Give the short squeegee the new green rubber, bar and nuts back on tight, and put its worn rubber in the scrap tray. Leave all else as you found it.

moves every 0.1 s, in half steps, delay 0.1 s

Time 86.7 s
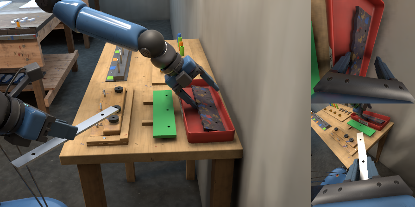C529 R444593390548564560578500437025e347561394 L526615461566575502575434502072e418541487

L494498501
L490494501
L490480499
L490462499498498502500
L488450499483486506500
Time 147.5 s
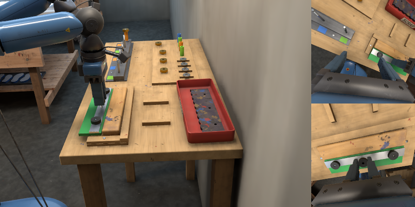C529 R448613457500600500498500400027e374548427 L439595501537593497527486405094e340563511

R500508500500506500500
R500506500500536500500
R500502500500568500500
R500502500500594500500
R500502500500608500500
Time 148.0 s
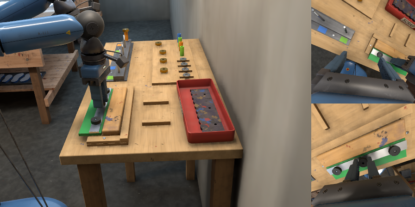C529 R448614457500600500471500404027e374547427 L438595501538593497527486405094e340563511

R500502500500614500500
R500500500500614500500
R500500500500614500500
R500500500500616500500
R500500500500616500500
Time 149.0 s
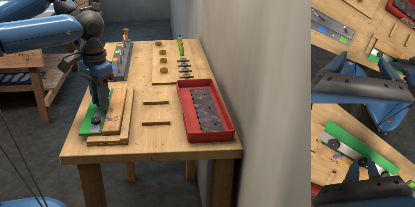C529 R448614457500600500438500578027e374547427 L438595501538593497527486405094e340563511

R502500500500614500500
R502500500500616500500
R500500500500616500500
R500500500500614500500
R500500500500614500500 L500500500
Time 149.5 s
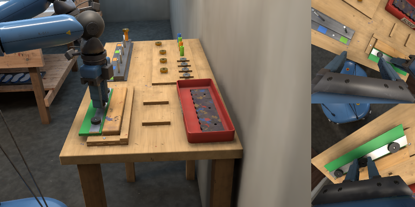C529 R448614457500600500542500591027e374547427 L438595501538593497527486405094e340563511

R500500500500614500500
R500500500500616500500
R500500500500616500500
R500500500500614500500
R500500500500612500500
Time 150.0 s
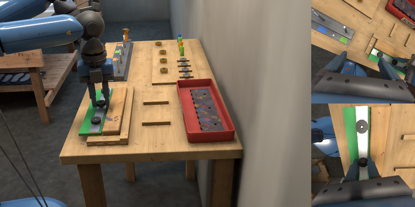C529 R448614457500600500600500504027e374547427 L438595501538593497527486405094e340563511

R500500500500602500500
R500500500500584500510
R500500500500548500508
R500500500500516500500
hold
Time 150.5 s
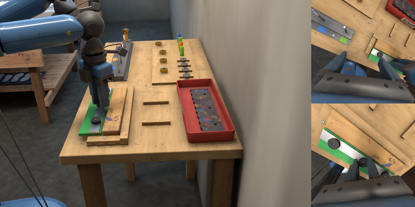C529 R448614457500600500570500429027e374547427 L438595501537593497527486405094e340563511

hold
hold
R500498500500464500500
R500498500500426500500
R500500500500404500500
R500500500500392500500
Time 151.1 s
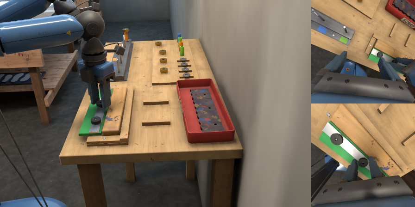C529 R448614457500600500587500450035e375547427 L438595501537593497527486405094e340563511

R500500500500386500500
R500500500500386500500
R500500500500386500500
R500498500500386500500
R500498500500384500500
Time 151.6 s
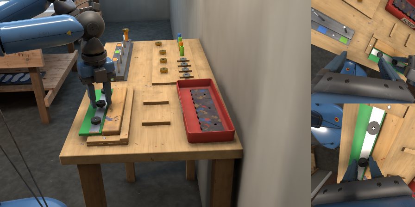C529 R448615457500600500585500552035e375547427 L438595501537593497527486405094e340563511

R500500500500386500500
R498500500500386500500
R498500500500386500500
R500500500500384500500
R500500500500384500500
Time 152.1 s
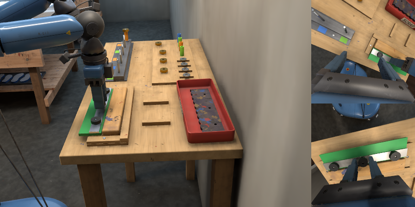C529 R448614457500600500492500600035e374547427 L438595501537593497527486405094e340563511

R500498500500386500500
R500498500500386500500
R500500500500386500500
R500500500500386500500
R500500500500386500500
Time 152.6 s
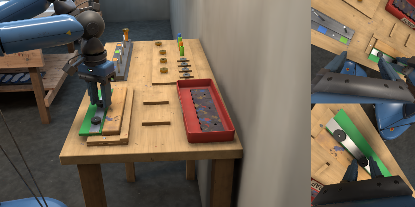C529 R448615457500600500407500537035e375547427 L438595501537593497527486405094e340563511

R500500500500386500500
R500498500500386498500
R500498500500386498500
R500500500500384500500
R500500500500388500500
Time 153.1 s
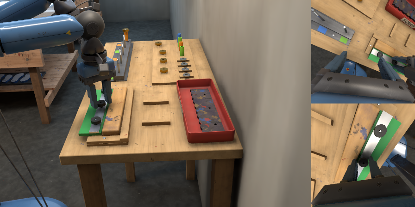C529 R449614457500600500425500434035e374547427 L438595501537593497527486405094e340563511

R500500500500400500500
R500500500500416500465
R500498500500450500500
hold
hold
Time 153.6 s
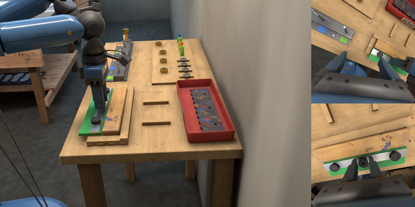C529 R449614457500600500498500400035e375547427 L438595501537593497527486405094e340563511

hold
hold
R500500500500506500500
R500500500500536500500
R500500500500570500500
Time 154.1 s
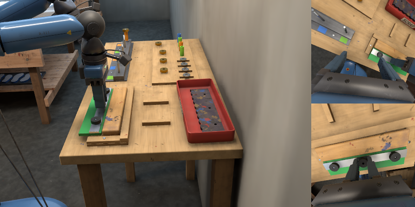C529 R449614457500600500497500400027e375547427 L438595501537593497527486405094e340563511

R500500500500594500500
R500500500500608500500
R500500500500614500500
R500500502500614500500
R500500502500614500500
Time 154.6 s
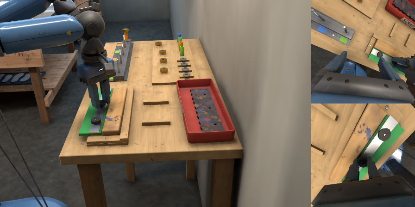C529 R448614457500600500420500440027e375547427 L438595501538593497527486405094e340563511

R500500502500614500500
R502500502500614500500
R502500502500614500500
R502500502500616500500
R502500502500616500500
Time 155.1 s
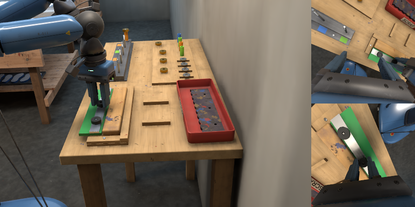C529 R448614457500600500410500544027e374547427 L438595501538593497527486405094e340563511

R502500502500614500500
R502500500500614500500
R504500500500614500500
R504500500500614500500
R502500500500616500500
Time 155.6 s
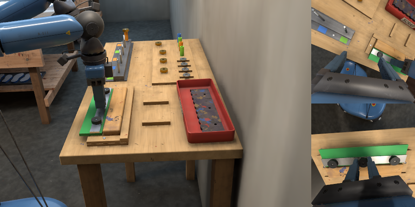C529 R448615457500600500499500600027e374547427 L438595502538593497527486405094e340563511

R502500500500616500500
R502500500500614500500
R502500498500614500500
R500500498500616500500
R500498498500614500500
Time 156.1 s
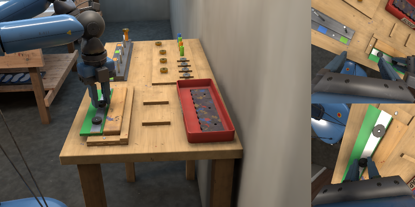C529 R448615457500600500589500546027e375547428 L438595502538593497527486405094e340563511

R500498498500614500500
R500498498500612500500
R498498498500602500500
R498498500500584500510
R498498500500550500508
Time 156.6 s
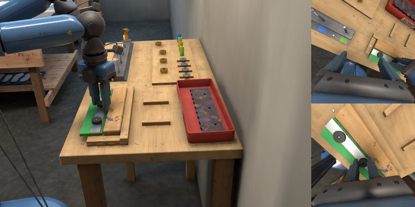C529 R449615457500600500584500445027e375547427 L439595502537593497527486405094e340563511

hold
hold
R500500500
hold
hold
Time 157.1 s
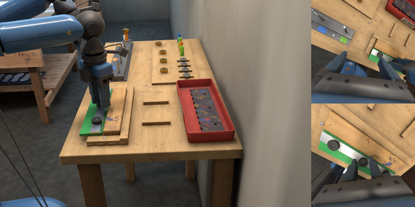C529 R449615457500600500570500428035e375547427 L438595501538593497527486405094e340563511

hold
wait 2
R498500500500464500500
R500500500500426500500
R500500500500406500500
R500498500500392500500
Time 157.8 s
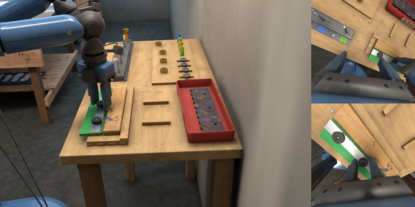C529 R449615457500600500591500459035e375547427 L438595501537593497527486405094e340563511

R500498500500386500500
R500500500500386500500
R498500500500386500500
R498500500500386500500
R500500500500386500500
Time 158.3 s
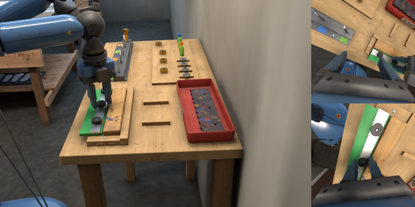C529 R448615457500600500579500561035e375547428 L438595501537593497527486405094e340563511

R500500500500384500500
R500498500500384500500
R500498500500386500500
R500500500500386500500
R500500500500386500500
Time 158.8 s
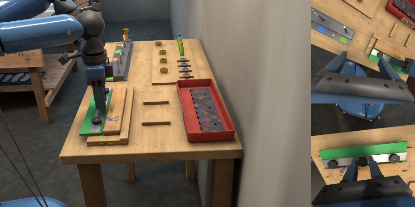C529 R449614457500600500481500598035e375547427 L438595501537593497527486405094e340563511

R500500500500386500500
R500500500500384500500
R500500500500384500500
R500498500500386500500
R500498500500386500500
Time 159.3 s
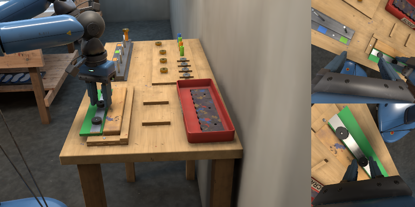C529 R449615457500600500404500527035e375547427 L438595501537593497527486405094e340563511

R500500500500386500500
R498500500500386500500
R500498500500384498500
R500500500500384498500
R498500500498388500500
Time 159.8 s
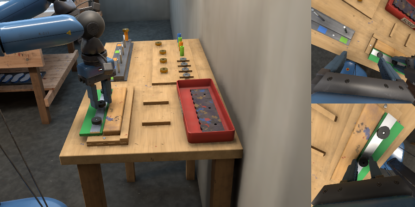C529 R449614457500600500433500426035e375547427 L438595501537593497527486405094e340563511

R498500500498400500500
R500500500500416500465
R500500500500452500500
R500498500500484500500
hold
